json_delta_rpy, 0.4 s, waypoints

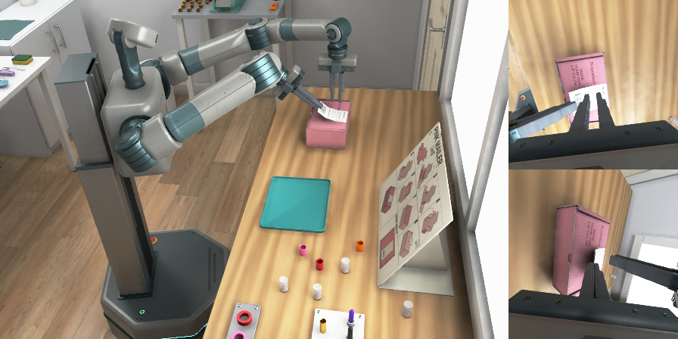R 675 110 123, 73 -22 -64, 61 -18 77, 0. L 741 112 148, 0 0 -100, 96 -29 0, 16. Base. Camera 409 -1538 1104, 0 80 -60, 100 -6 -8

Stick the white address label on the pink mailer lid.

{"right": {"position": {"x": -5.9, "y": 2.4, "z": -18.0}, "rotation": {"roll": -0.1, "pitch": 0.2, "yaw": -0.8}}, "left": {"position": {"x": -11.2, "y": -19.3, "z": -24.0}, "rotation": {"roll": -0.1, "pitch": 0.2, "yaw": 0.2}}, "base": {"forward": -0.2, "left": -0.5, "turn_left": 0.0}}
